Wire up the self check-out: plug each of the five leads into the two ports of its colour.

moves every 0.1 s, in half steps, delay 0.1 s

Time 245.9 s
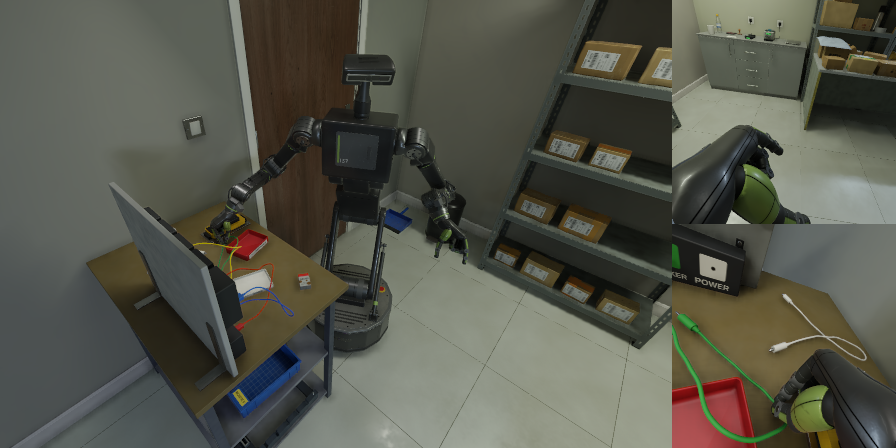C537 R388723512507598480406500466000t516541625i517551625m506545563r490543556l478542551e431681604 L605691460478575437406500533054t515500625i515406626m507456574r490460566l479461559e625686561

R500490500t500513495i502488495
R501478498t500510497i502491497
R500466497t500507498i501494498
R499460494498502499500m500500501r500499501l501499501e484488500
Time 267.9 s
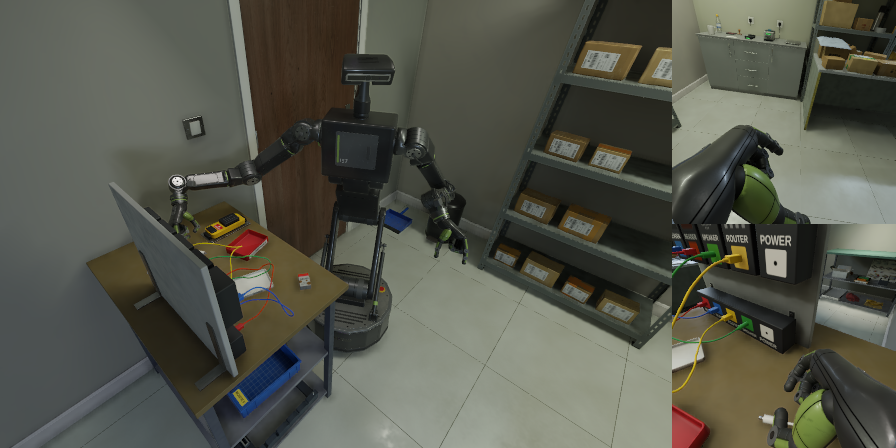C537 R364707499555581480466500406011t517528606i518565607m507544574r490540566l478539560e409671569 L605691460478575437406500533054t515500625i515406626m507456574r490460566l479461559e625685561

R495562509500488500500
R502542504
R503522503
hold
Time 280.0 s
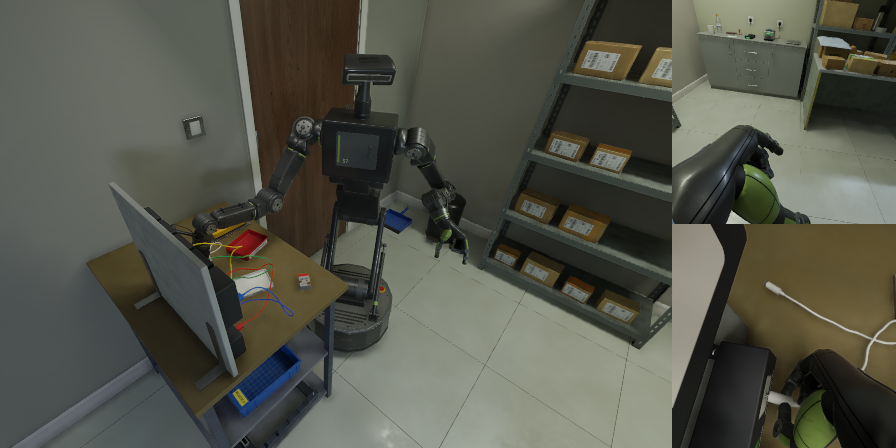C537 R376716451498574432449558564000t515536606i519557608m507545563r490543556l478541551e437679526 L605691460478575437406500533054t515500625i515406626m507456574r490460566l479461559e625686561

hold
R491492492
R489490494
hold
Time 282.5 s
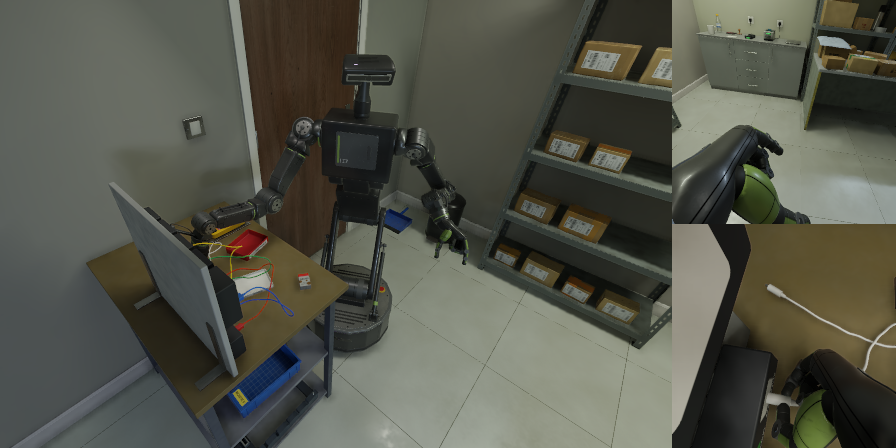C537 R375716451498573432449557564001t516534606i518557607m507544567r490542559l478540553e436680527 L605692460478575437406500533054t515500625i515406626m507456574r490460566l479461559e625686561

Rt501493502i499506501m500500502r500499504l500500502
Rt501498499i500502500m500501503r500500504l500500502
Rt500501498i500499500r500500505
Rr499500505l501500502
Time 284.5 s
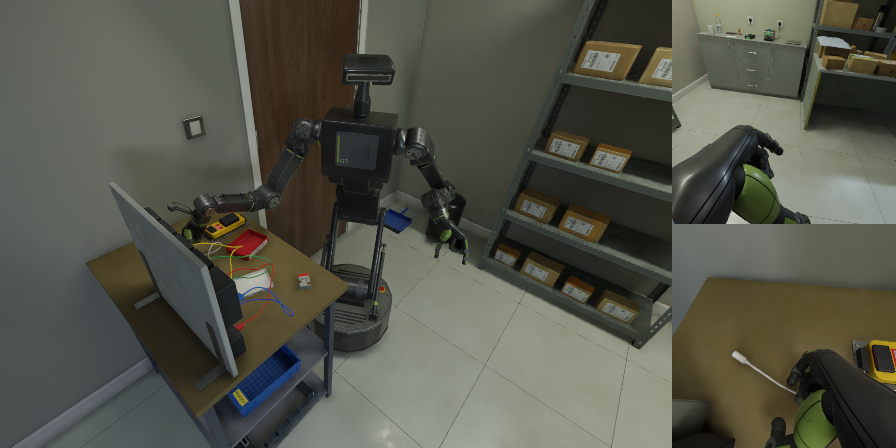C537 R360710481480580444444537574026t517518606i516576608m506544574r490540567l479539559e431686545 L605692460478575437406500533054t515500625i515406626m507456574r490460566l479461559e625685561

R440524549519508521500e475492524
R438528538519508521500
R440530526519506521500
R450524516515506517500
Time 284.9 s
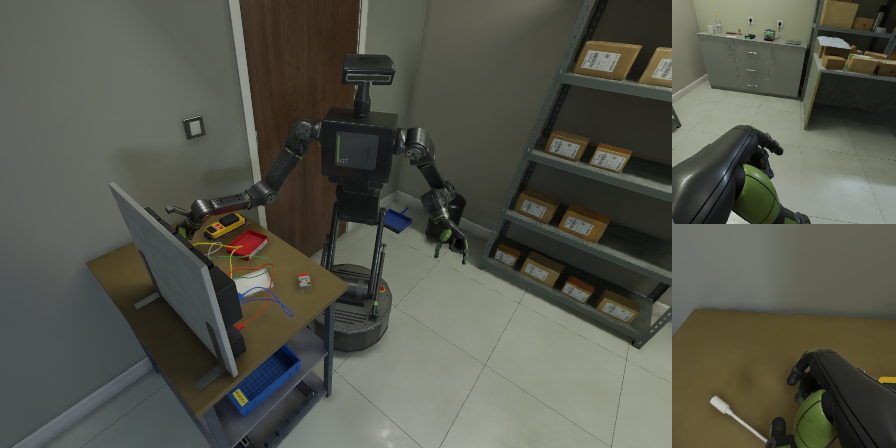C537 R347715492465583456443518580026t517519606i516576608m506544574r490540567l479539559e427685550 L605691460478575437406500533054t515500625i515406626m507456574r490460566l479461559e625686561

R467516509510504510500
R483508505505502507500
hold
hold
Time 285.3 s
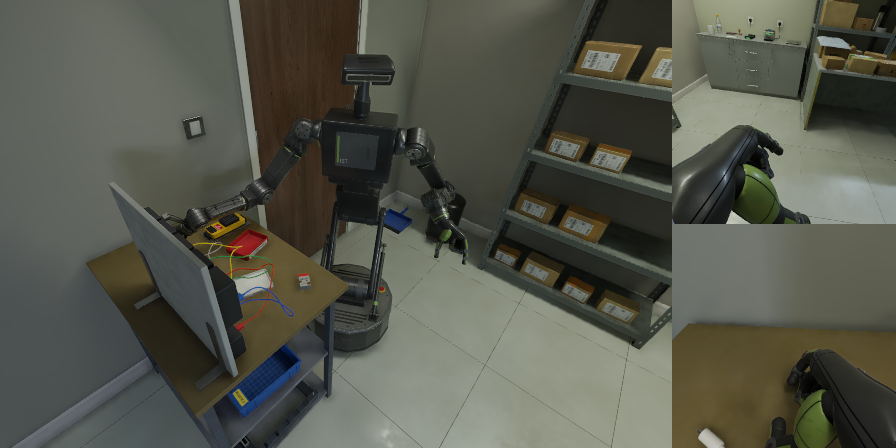C537 R338720495457583464444507583026t517519606i516576608m506544574r490540567l479539559e424682548 L605691460478575437406500533054t515500625i515406626m507456574r490460566l479461559e625686561

hold
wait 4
R501498498
hold
hold
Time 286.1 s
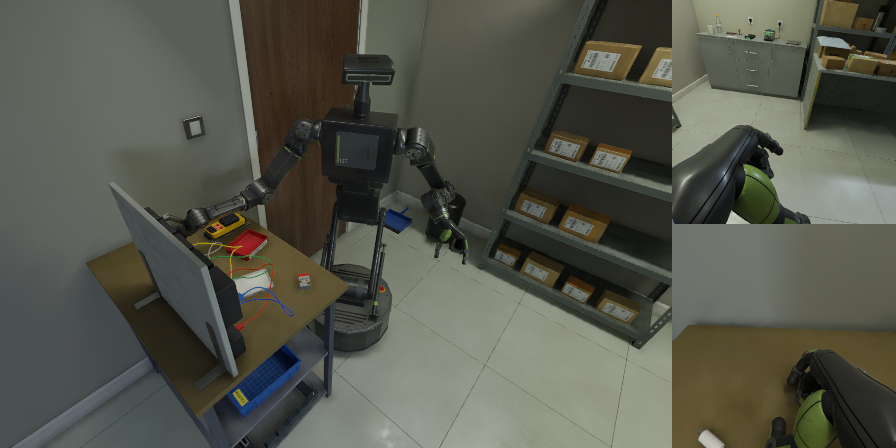C537 R338719495456583464445507583026t517519606i516576608m506544574r490540567l479539559e424682548 L605691460478575437406500533054t515500625i515406626m507456574r490460566l479461559e625686561

hold
B504500501
B515498501
B526496502
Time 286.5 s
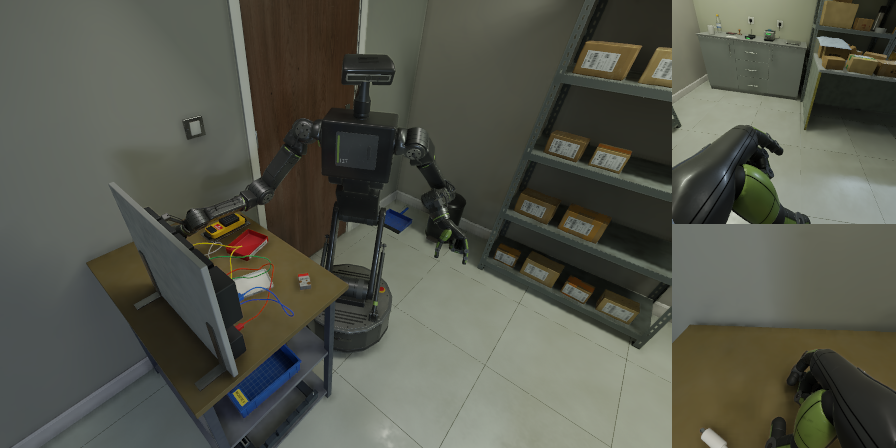C537 R338719494456582464444507583026t517519606i516576608m506544574r490540567l479539559e424682547 L605691460478574437406500533054t515500625i515406626m507456574r490460566l479461559e625686561

B530496502
B523497502
hold
hold
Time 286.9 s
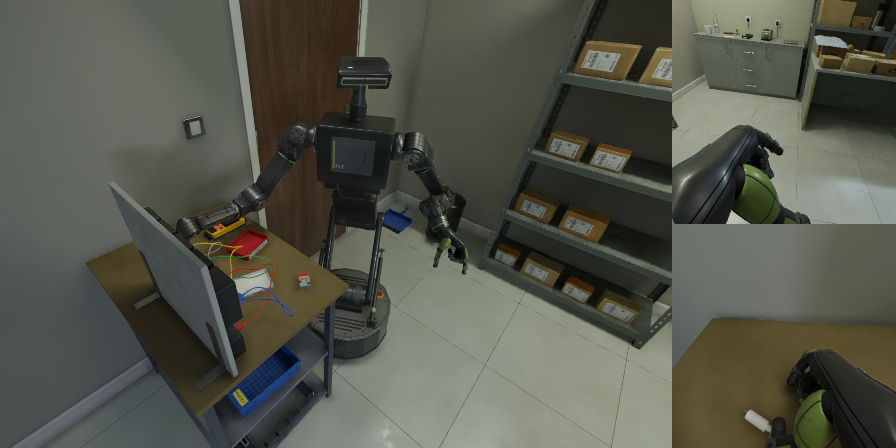C537 R334720481457583464444506583026t517519606i516576608m506544574r490540567l479539559e421682536 L601692449478575438406500533054t515500625i515406626m507456574r490460566l479461559e621686551

R506488518
hold
hold
hold
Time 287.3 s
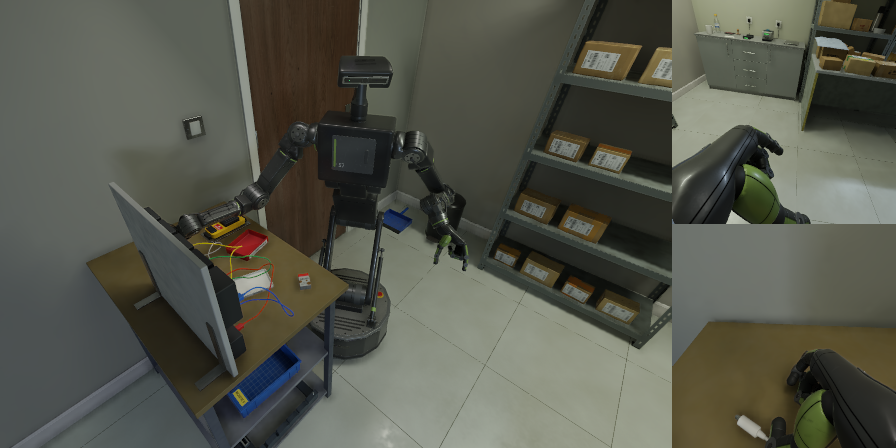C537 R335719484456582464444507583026t517519606i516576608m506544574r490540567l479539559e421682537 L602691452478574437406500533054t515500625i515406626m507456574r490460566l479461559e621685552

hold
hold
hold
R500500497499504502500
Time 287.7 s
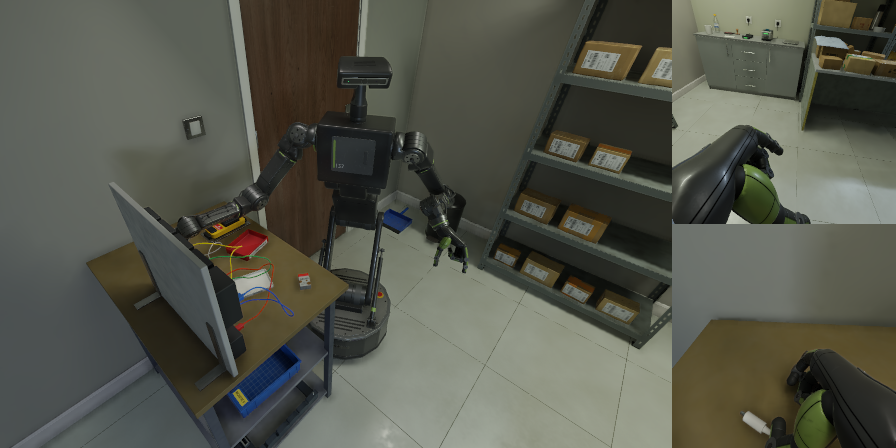C537 R334720482457583464444506583026t517519606i516576608m506544574r490540567l479539559e420682536 L601692450478575437406500533054t515500625i515406626m507456574r490460566l479461559e621686551

R496504486500506503500
R492510475502510504500
R488514470502514504500
R492518475500512503500
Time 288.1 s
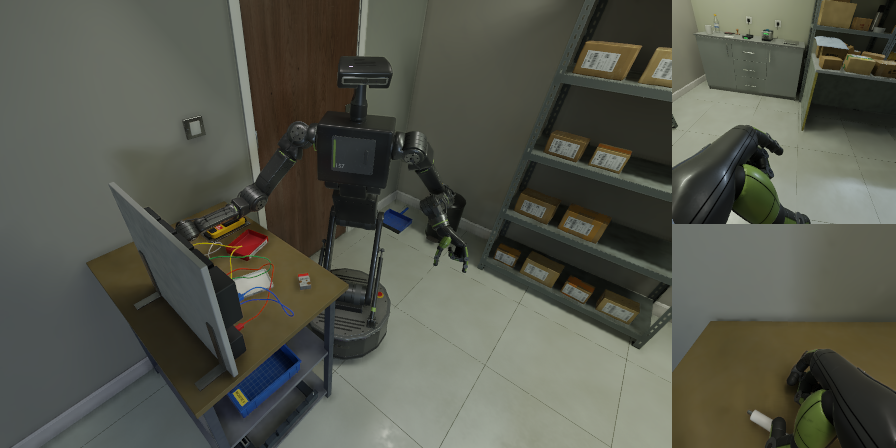C537 R333721479453582467449505586026t517519606i516576608m506544574r490540567l479539559e420680531 L602691450478575437406500533054t515500625i515406626m507456574r490460566l479461559e621686551

R494520485500506503500
R497520495
R497514497t500505500i500495500
R497506503502502501500
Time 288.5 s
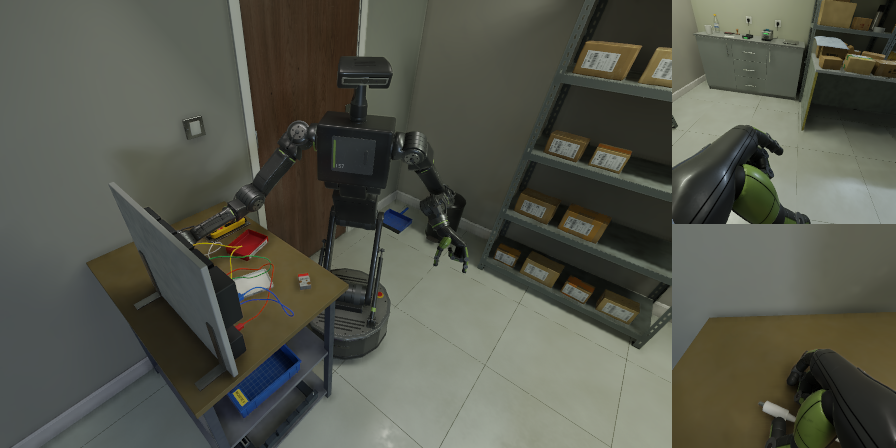C537 R331726476450581470453504588026t516519606i516575608m506544574r490540567l479539559e419675523 L601692450478575437406500533054t515500625i515406626m507456574r490460566l479461559e621686551

R499502504i500495500
R498504506502504501500i500495500
R498504506503504503500i500495500
R496504507t501502500i501495500l500500501
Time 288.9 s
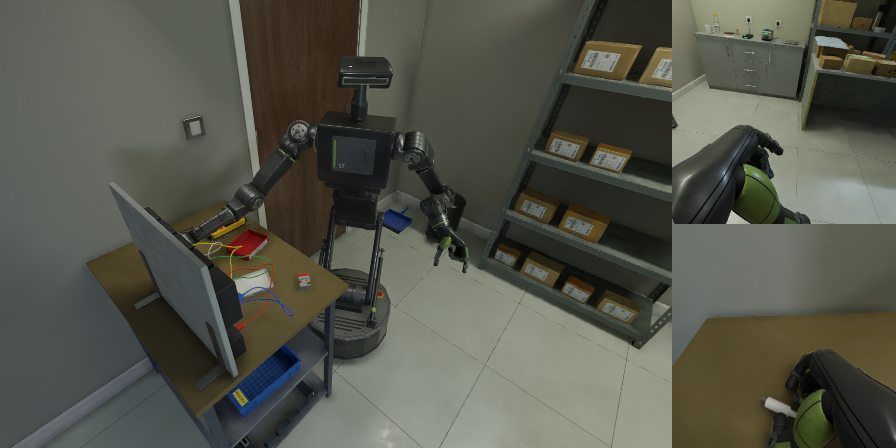C537 R331726476449581472455502589018t517524606i517569608m506544574r490539566l479539559e419673521 L602692450478575437406500533054t515500625i515406626m507456574r490460566l479461559e621685551

R498504509502502501500t501503500i501495500
Rt501504500i501495500
R499506504t500504500i500495500
Rt500504500i500495500
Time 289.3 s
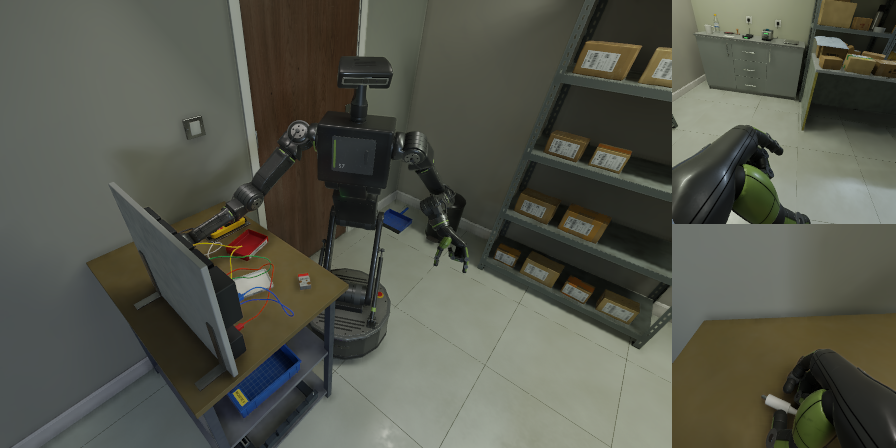C537 R330727477448581474456500590011t518527606i518563608m506544574r490539566l479539559e419672520 L602692450478575437406500533054t515500625i515406626m507456574r490460566l479461559e621686551

Rt500503500i500495500
Rt500504500i501495500
Rt500504500i501495500
Rt500501500i501495500
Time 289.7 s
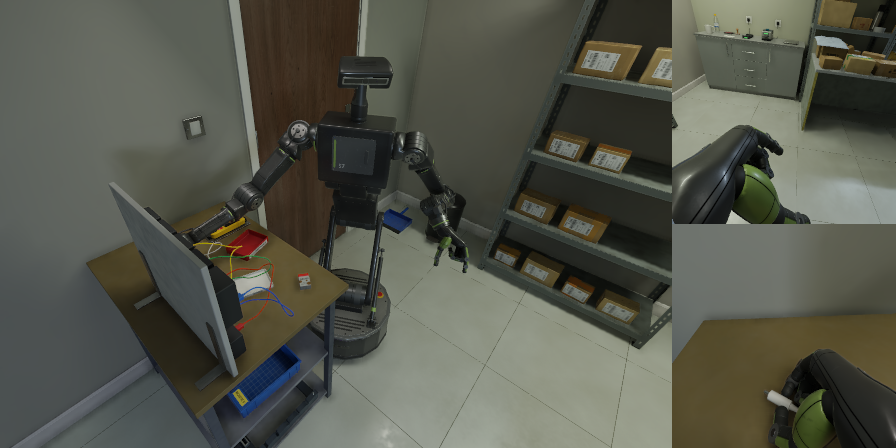C537 R330727477448581474456500590005t517531607i518558608m506544574r490539566l479539559e419671520 L602692450478575437406500533054t515500625i515406626m507456574r490460566l479461559e621686551

Rt500501499i500497498r500501499
Rt501505498i501495497m500500498r500501498l500500499
Rt500508497i501493496m500500497r500500497l500500497
Rm500500497r500500497
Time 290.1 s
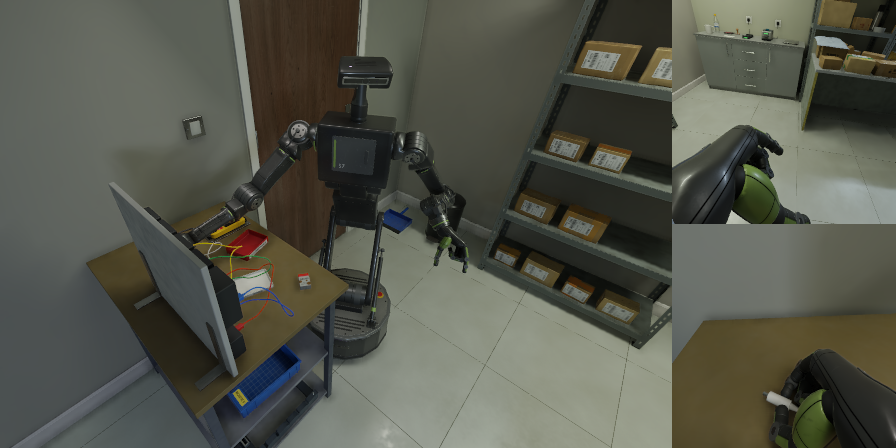C537 R330727477448581474456500590002t518532606i519556608m506544573r490540565l479539559e419671520 L602692450478575437406500533054t515500625i515406626m507456574r490460566l479461559e621686551

Rm500500497r500500497l501500497
R502506501500500500500t500506497m500500497r500500497
Rm500500497r500500497l501501498
Ri502492495m500500497r500500497l500500498
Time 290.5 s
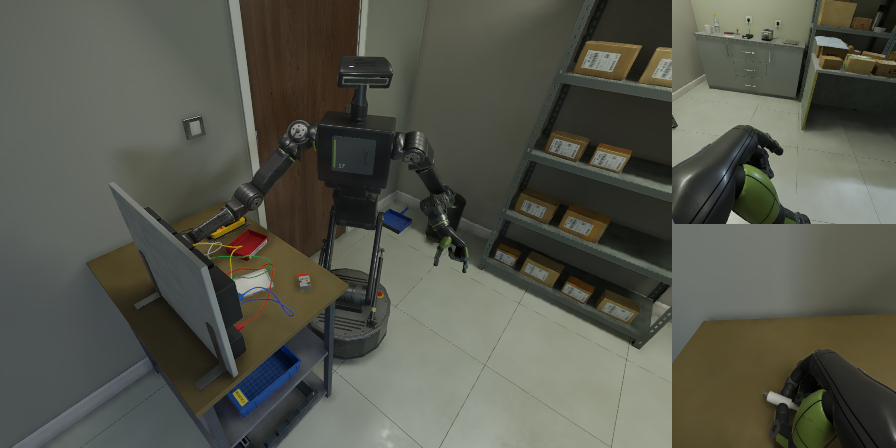C537 R330727478448581474456500590001t518534606i518556609m506544569r490540562l479539555e419671520 L602692450478575437406500533054t515500625i515406626m507456574r490460566l479461559e621686551

hold
Rm500500497r500501497l500500498
hold
R500500503m500500497r500501498l500501498
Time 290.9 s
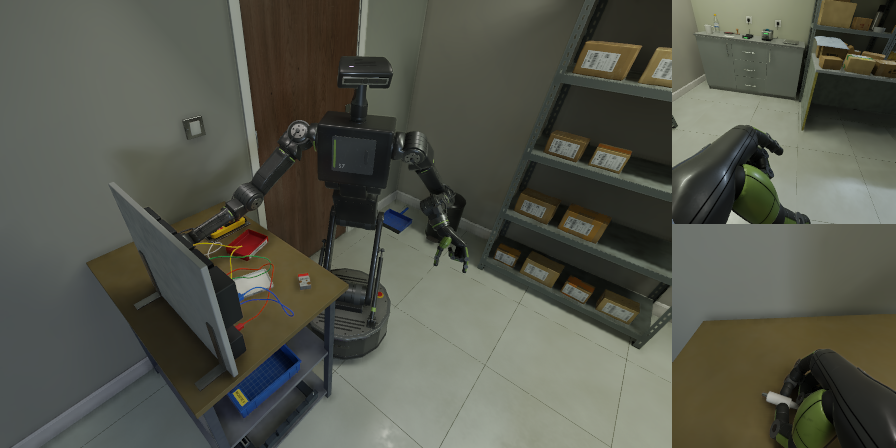C537 R330727477448581474456500590001t518534606i519556609m506544566r490540559l479540553e419671520 L602692450478575437406500533054t515500625i515406626m507456574r490460566l479461559e621686551

R499492504
R501482508499498502500m500501498r499501498l500501499
R503476515499494502500t501504499i500493497l500501499
R510474526499488502500t501502499i500495498m500501500r499502499l500501500
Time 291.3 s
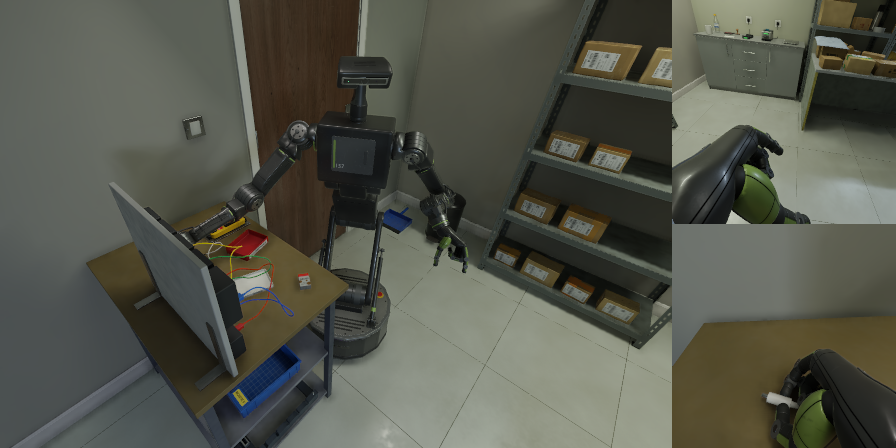C537 R330725478448581473455500589001t517534606i519556609m506544563r490541557l479541551e419673522 L601692450478575437406500533054t515500625i515406626m507456574r490460566l479461559e621686551

R521476540497482503500m500500502r500501501l500500501
R532476552499474504500i501495497m500499503r500500502l500500502
R544468554498468506500t500503498i501494496
R556454543495470506500t500504498m500500501
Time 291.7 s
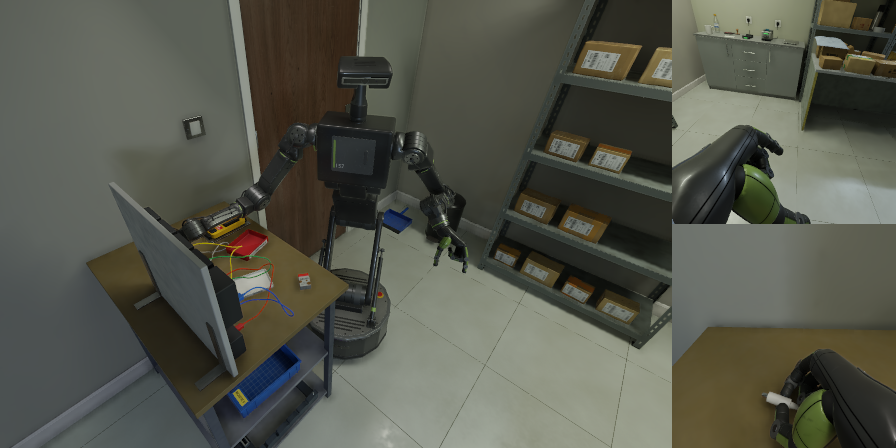C537 R335720487451580465442500581001t518534606i519556609m506544565r490542558l478541552e422684539 L601691450478575437406500533054t515500625i515406626m507456574r490460566l479461559e621686551

R569440517494476508500i501493496m500501499r500500499l501500500e521524585
R573432493494482508500t501505498i502492496r500501498l501500499e518514551
R574430473492488506500t501506497i502492495m500501498e517510517
R572430463492492506500e516508493
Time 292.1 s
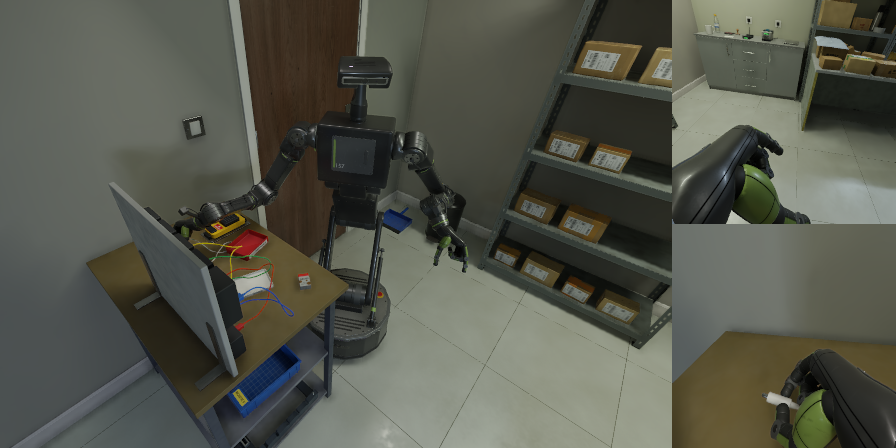C537 R350708490454576454429500570001t517534606i519556609m506545564r490542557l479541552e426690558 L602691450478575437406500533054t515500625i515406626m507456574r490460566l479461559e621686551

R568432460494496508500l500501499e514508480
R567432462492496506500e510506475
R567432462492496506500e508504471
R568430460493494505500
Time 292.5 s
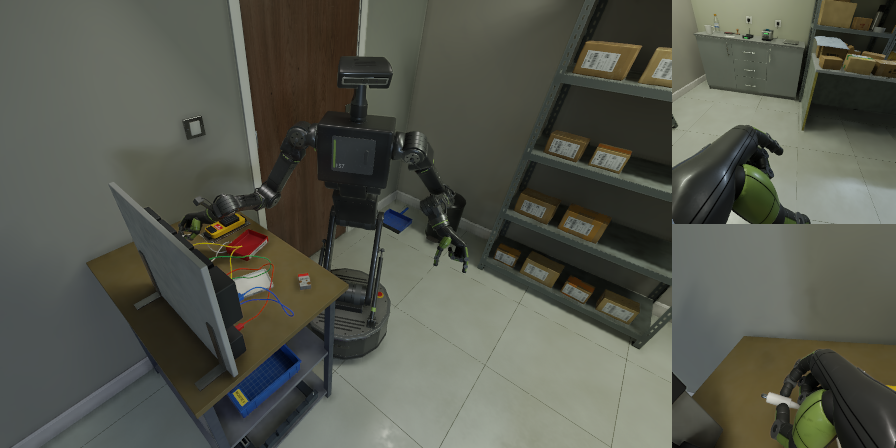C537 R365693482452571448426500568002t517534606i519556609m506545563r490543556l478542551e430692555 L602692450478575437406500533054t515500625i515406626m507456574r490460566l479461559e621686551

R565432458497494503500
R549434455501494498500
R518444450510492490500
R489456450520492482500t501505498i501493496
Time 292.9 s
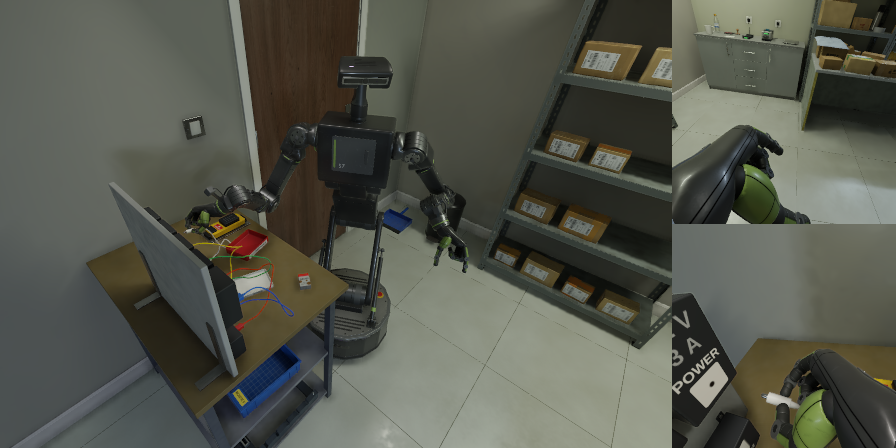C537 R377679472454570446424500564002t517534606i519556609m506545563r490543556l478542551e431691545 L602692450478575437406500533054t515500625i515406626m507456574r490460566l479461559e621686551

R470470458525492479500t501503499i500494497e461448427
R467482468521494481500t501502499i500495497m500499501r500500501l500499501e465452445
R472490480516496487500t501503498m500499502
R485494490509498492500t501502498r500499502l501499502
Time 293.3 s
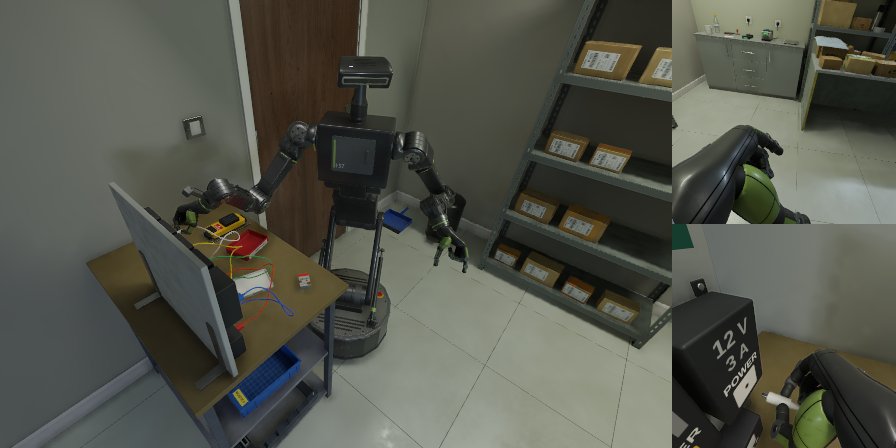C537 R372674464467584456421501561001t517534607i519556609m506545564r490543557l478542551e424682530 L602692450478575437406500533054t515500625i515406626m507456574r490460566l479461559e621685551

R494494498m500500502
hold
Rt500502499r500500501
hold
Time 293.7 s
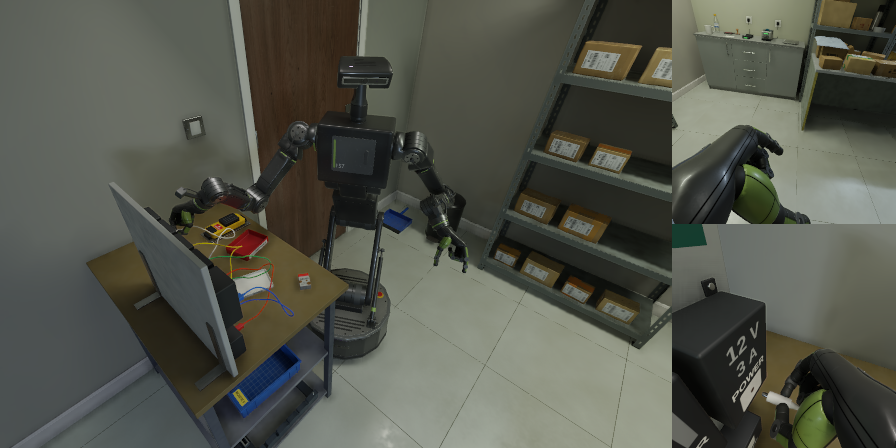C537 R370674463469586458420501560001t518534606i519556609m506544566r490542559l479541553e422679527 L602692450478575437406500533054t515500625i515406626m507456574r490460566l479461559e621685551

hold
hold
hold
R500500497500502500500
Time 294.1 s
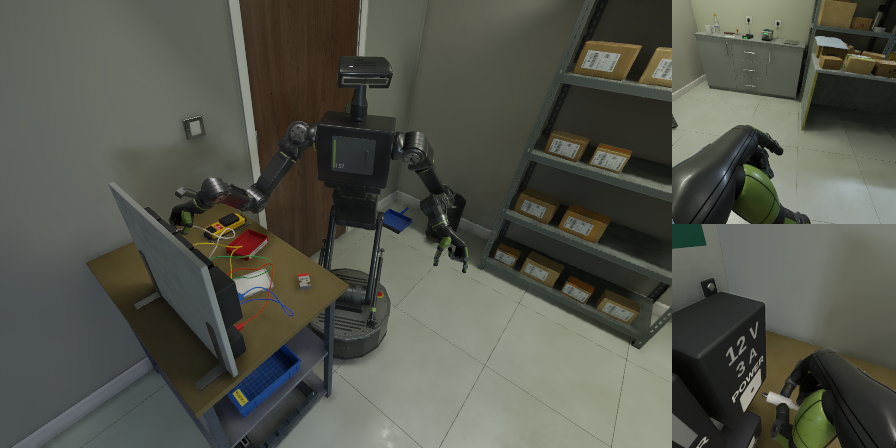C537 R370674463469585458420501560001t517534606i519556609m506544566r490542559l479541553e422679527 L602692450478575437406500533054t515500625i515406626m507456574r490460566l479461559e621685551

R495500493500504500500t500504498i501493496
R492500491499506502500m500500499r500501498l500500499
R492500491499506502500t501505498i502492496m500500498
R492500491r500501498l500501498
